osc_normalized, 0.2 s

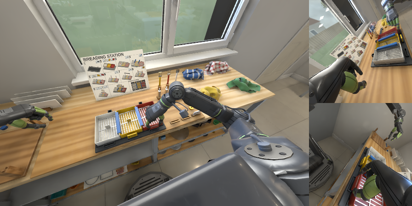R 353 -122 890, 0 0 -100, -1 100 0, 29, tips 15 17 125, 15 76 125, 6 45 62, -10 43 55, -22 42 51. L 482 336 979, 14 -21 -97, -56 79 -26, 9, tips 15 -30 125, 16 -64 125, 6 -43 74, -10 -40 66, -21 -39 60. Base. Camera 95 -26 1372, 62 -23 -75, -35 -94 0

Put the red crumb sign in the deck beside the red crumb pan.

[-0.002, -0.004, -0.014, 0.055, 0.002, -0.007, 0.72, 0.000, 0.000, 0.000, 0.000, 0.000, 0.000, 0.000, 0.000, 0.000, 0.000, 0.000, 0.000, 0.000, 0.000, 0.000, 0.000, 0.000, 0.000, 0.000, 0.000, 0.000, 0.82, 0.000, 0.000, 0.000, 0.000, 0.000, 0.000, 0.000, 0.000, 0.000, 0.000, 0.000, 0.000, 0.000, 0.000, 0.000, 0.000, 0.000, 0.000]
